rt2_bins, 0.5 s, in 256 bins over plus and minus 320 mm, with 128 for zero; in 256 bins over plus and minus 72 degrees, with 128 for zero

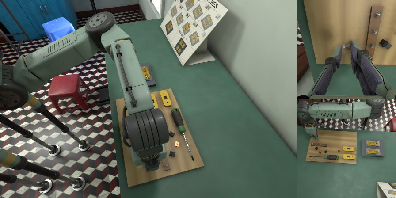R 655 -238 44, 0 0 -100, 99 13 0, 19. Camera 651 -358 552, 5 58 -81, 99 -11 -2

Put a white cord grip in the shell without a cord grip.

0 128 128 125 128 128 128 214
